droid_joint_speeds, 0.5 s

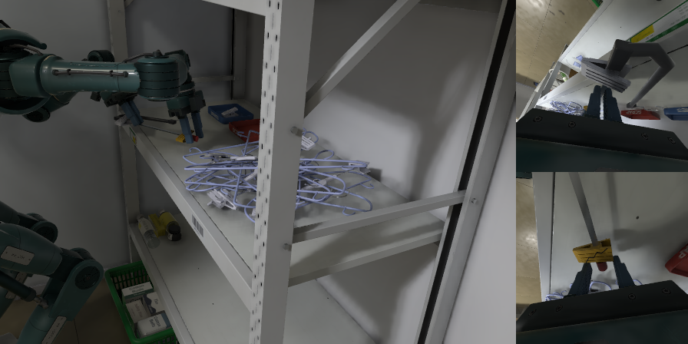R joints 95 57 -99 105 -101 92 -55, 466 -320 51, 7 -24 -97, 97 23 2, 38. L joints 42 3 -46 104 48 -90 -11, 419 -113 54, 14 -60 -79, 97 23 0, 7. Torso joints 244. Base. Camera -322 -1239 507, 69 59 -42, 67 -75 5

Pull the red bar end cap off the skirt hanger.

[0.00, 0.00, 0.00, 0.00, 0.00, 0.00, 0.00, 1.00, 0.00, 0.00, 0.00, 0.00, 0.00, 0.00, 0.00, 1.00, 0.000, 0.000, 0.000, 0.000]
